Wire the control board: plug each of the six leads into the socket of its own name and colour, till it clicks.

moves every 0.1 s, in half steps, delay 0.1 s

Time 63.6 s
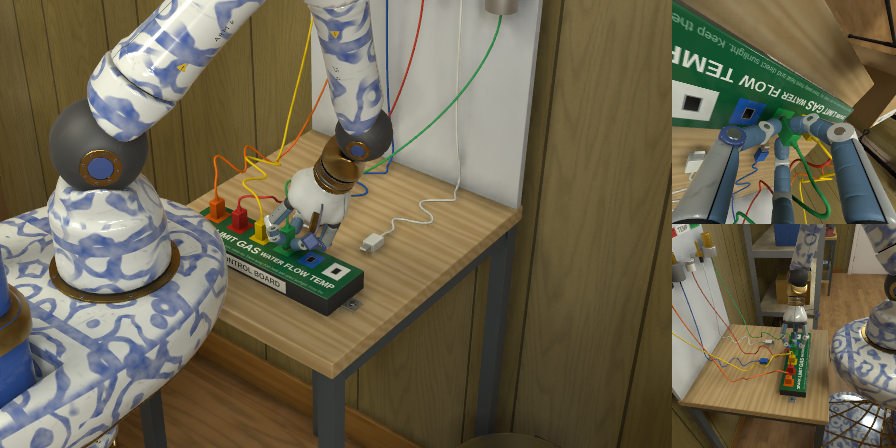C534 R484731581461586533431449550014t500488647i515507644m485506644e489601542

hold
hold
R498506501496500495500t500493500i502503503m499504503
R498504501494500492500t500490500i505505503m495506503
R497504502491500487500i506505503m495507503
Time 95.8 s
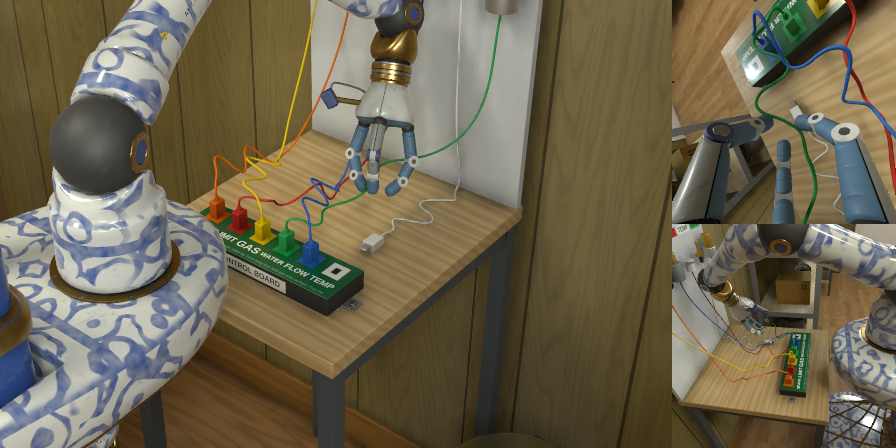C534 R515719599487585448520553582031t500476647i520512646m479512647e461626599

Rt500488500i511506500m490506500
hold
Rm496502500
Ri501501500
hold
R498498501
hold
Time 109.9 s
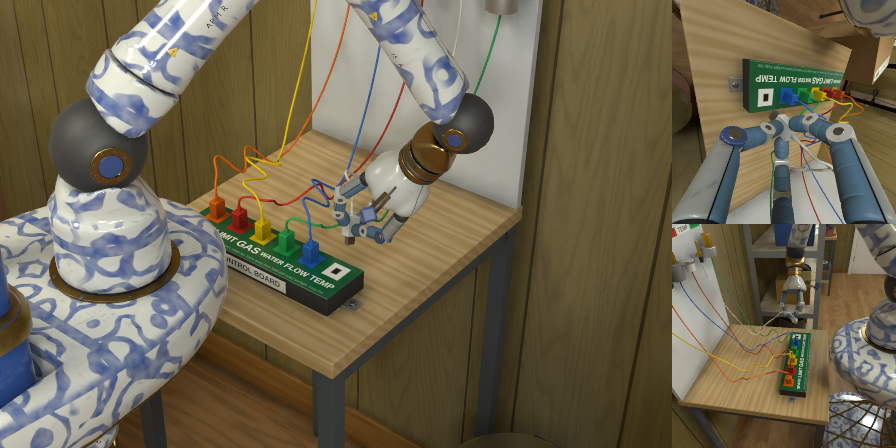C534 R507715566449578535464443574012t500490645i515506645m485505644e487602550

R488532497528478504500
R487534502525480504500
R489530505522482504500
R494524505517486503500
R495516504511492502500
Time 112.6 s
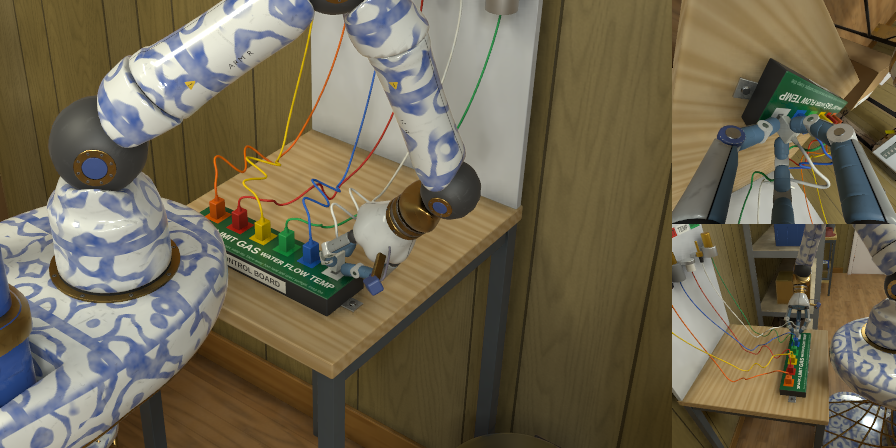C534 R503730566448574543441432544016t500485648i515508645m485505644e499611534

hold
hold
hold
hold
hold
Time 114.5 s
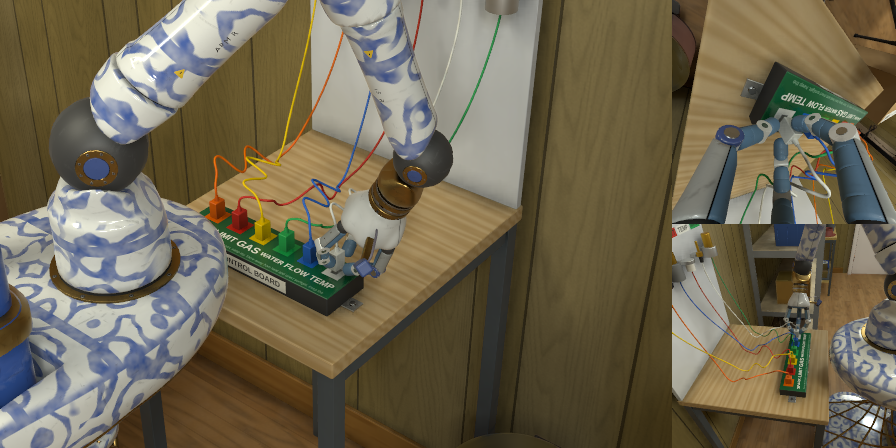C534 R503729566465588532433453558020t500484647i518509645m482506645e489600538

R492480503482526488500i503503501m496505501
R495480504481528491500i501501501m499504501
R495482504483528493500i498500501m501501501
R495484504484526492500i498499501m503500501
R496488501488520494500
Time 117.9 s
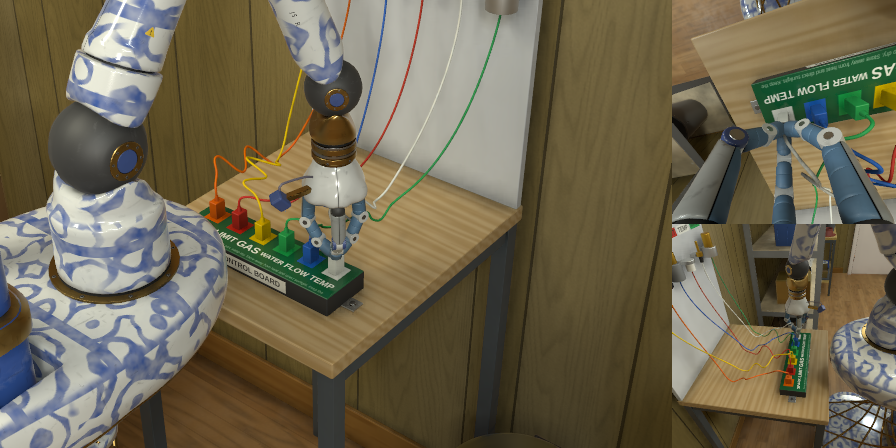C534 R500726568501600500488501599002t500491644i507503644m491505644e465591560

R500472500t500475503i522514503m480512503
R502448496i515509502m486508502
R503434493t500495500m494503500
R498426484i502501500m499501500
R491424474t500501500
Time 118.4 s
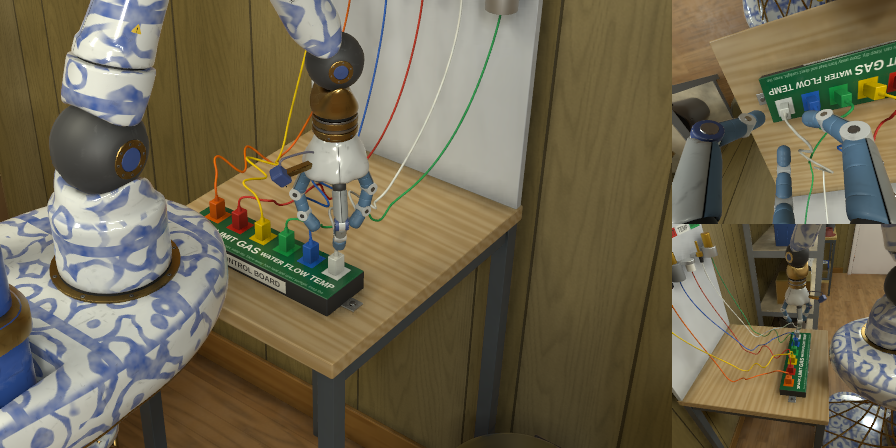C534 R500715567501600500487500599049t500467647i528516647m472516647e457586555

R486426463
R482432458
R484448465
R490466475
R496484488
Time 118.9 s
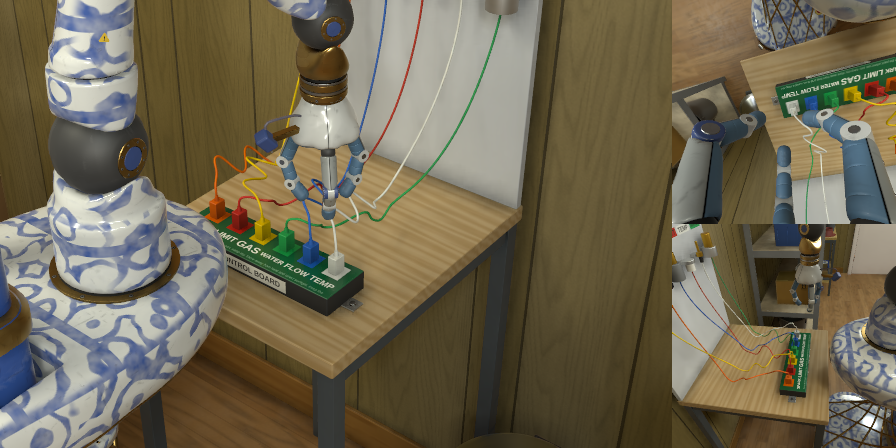C534 R497698558501600500487500599048t500468647i528516647m472516647e443579536

R499496496
hold
hold
hold
hold
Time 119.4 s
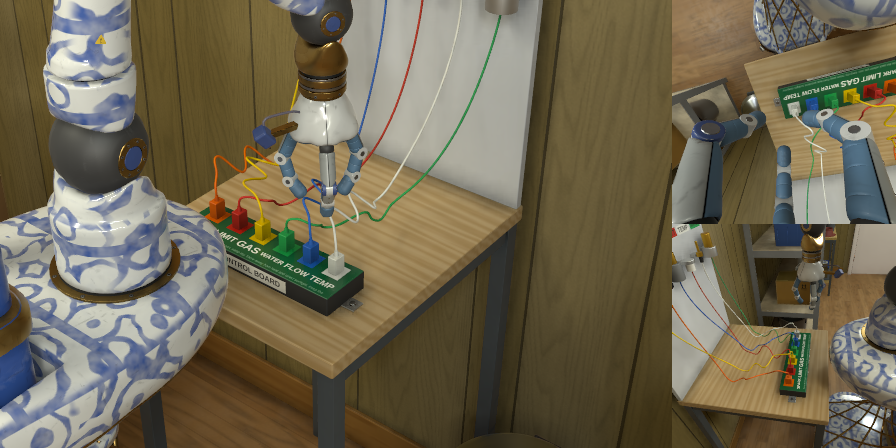C534 R496696557500600500487500599048t500468647i528516647m472516647e441578534

hold
hold
hold
hold
hold
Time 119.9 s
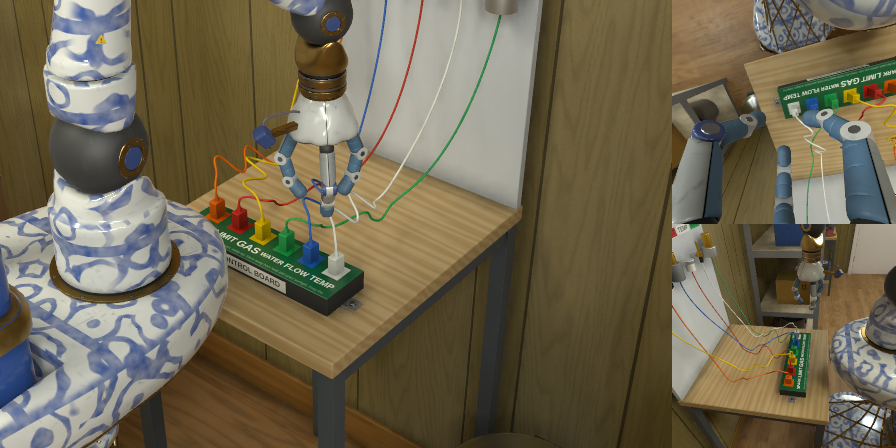C534 R496696557500600500487500599048t500468647i528516647m472516647e441578534

done
